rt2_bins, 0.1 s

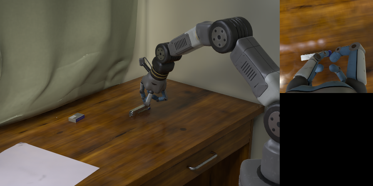R 353 -481 37, 29 -41 -86, -93 8 -35, 6, tips 0 0 123, 19 0 91, 0 20 91, -19 0 91. Camera 437 1030 631, -4 -94 -35, -100 4 -1

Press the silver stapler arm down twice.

0 128 128 128 128 128 128 243 128 128 128 128 128 128 128 128 128 128 128 128
